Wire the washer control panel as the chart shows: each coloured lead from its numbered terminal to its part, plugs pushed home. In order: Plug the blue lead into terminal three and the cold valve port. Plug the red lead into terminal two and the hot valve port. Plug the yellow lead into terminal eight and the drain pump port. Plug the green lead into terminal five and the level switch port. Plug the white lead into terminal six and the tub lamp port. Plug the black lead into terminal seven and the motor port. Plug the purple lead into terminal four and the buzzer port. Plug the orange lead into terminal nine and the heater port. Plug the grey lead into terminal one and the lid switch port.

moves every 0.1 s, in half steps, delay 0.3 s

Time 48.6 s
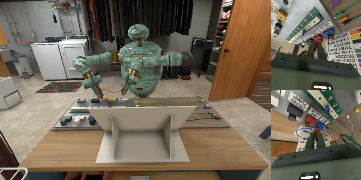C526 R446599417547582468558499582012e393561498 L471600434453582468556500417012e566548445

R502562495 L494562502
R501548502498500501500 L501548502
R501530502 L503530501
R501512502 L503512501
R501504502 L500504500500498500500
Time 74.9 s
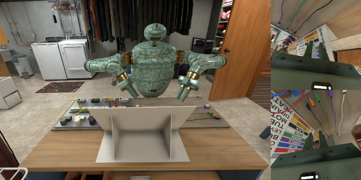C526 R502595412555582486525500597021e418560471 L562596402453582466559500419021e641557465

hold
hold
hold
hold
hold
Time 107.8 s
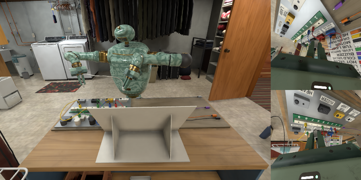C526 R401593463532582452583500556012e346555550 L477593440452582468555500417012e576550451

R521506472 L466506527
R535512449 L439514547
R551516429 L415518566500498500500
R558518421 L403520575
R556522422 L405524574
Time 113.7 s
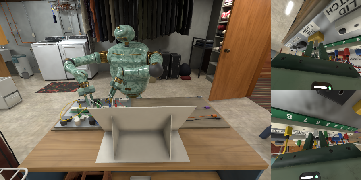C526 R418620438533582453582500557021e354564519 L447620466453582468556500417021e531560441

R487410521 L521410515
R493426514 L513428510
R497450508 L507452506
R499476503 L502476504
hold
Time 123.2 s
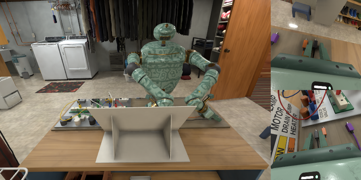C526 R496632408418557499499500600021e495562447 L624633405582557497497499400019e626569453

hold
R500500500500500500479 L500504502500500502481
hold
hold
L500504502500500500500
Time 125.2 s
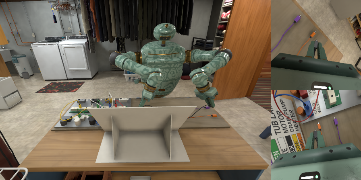C526 R503612412464593498509506599012e468545454 L611612412548587494549467419012e640547456

R517464513494508446500 L461462521461458543500
R517464511494508444500 L463464518461460545500
R517464511494508444500 L463464518461460543500
R515464513494506446500 L463464518461460541500
R515466511495506450500 L465466516464462538500
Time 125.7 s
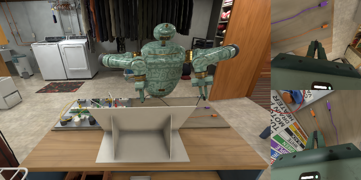C526 R508600416520598491521505598012e443551468 L600601417513593467590475465012e658540466

R511476507496506464500 L475476514474472530500
R506486506497504478500 L486486507483484519500
R504494504499502488500 L494494502493492509500
R500498500500500496500 L498498502498498502500
hold
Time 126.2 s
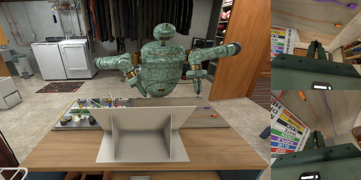C526 R511593418554583484528500596012e433557478 L592593421499582443600499497012e662538470

hold
hold
R500498502
hold
hold
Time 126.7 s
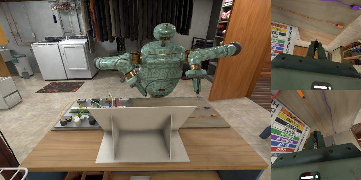C526 R511593418555582484528500596012e433558479 L591593421499582442600500498012e662538470

hold
hold
hold
hold
hold
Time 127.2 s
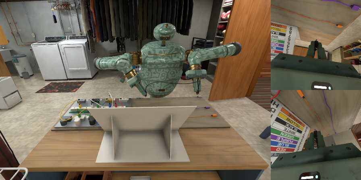C526 R511593418555582484528500596012e433558479 L591593421499582442600500498012e662538470

hold
B500497498
B501490495
B501481491
B501473486
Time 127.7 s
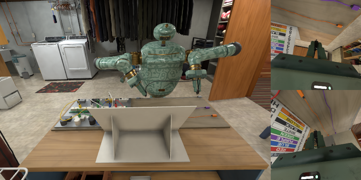C526 R511593418555582484528500596012e432558479 L591593421499582442600500498012e662538470

B501466483
B501460480
B502453477
B502448474
B502444472
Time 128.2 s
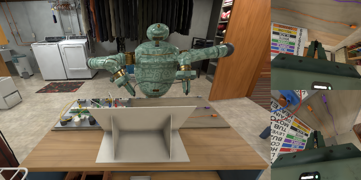C526 R487593420554582481533500594012e412558485 L567593418495582443600500493012e641538463

B502441470
B502440469
B502439469
B501439469
B501440470
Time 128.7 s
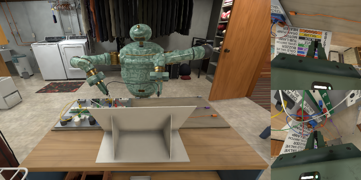C526 R442593427552582475543500590012e374558500 L521593416489582443598500482012e599538453

B502443471
B502447473
B502451476
B502457479
B501464481
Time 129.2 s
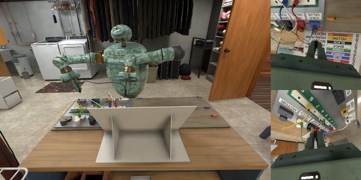C526 R396593440549582470553500585012e338558520 L474593420483582445596500471012e556538448

B501471485
B501478489
B501486493
hold
hold
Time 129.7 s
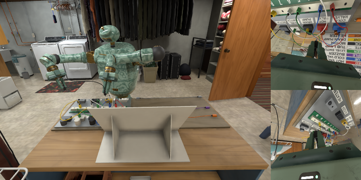C526 R370593449547582466559500581012e317558533 L446593425480582446593500465012e530538447

hold
hold
hold
hold
hold
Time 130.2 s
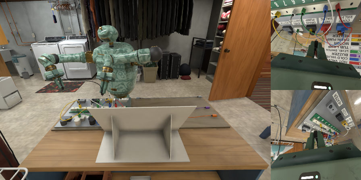C526 R369593450546582466559500581012e316558534 L445593425479582446593500464012e528538447

hold
hold
R507502486 L489502505
R515504469 L472504510
R525510443 L448510516
R536514418 L427514523
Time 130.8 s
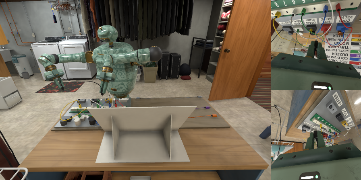C526 R369593450546582466559500581012e316558534 L445593425479582446593500464012e528538447

R543516404 L414516527500500500500
R547516398 L408516530
R546518401 L411520531
R541526410498500501500 L421526529
R531540432 L441540520
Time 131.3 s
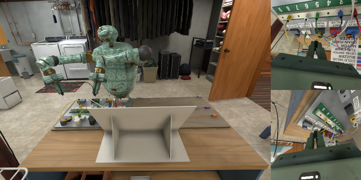C526 R376596432547582467558499581012e324559516 L429596430480582446593500465012e510537444

R520554456 L462554513500500500500
R509562481e515528489 L482562508
R503562497e503528501 L495562504
R500546500e500522504 L501548502
R500528500 L503528501
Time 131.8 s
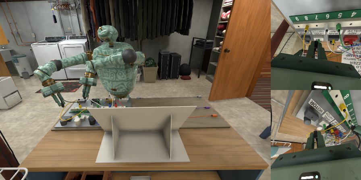C526 R385606411547582468558499581012e339565497 L410606436480582446594499465012e488541445

R499512503 L503512501
R499504503
L501500502
hold
R503500501
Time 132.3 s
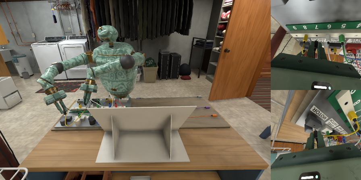C526 R386617410546582467558500581012e340569497 L410617436480582446593500464012e486549443

hold
hold
hold
hold
hold
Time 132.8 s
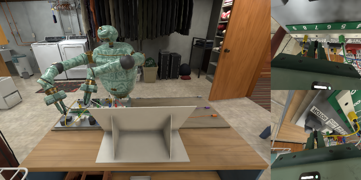C526 R386617410546582467558500581012e340570497 L410618436480582446593500464012e486549443

hold
hold
R496502502 L500504500
R495508502 L499510503
R496512502 L499512503
R500514500 L501512502
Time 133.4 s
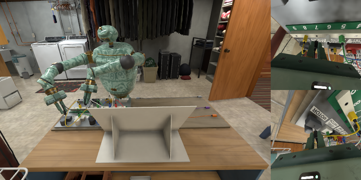C526 R385618410546582467558500581012e340570497 L410618436480582446593500464012e486549443

R502514499 L501514502
R501512502 L501514502
R499514503 L500514500
R500518500500500500500 L500516500
R500520500 L500518500
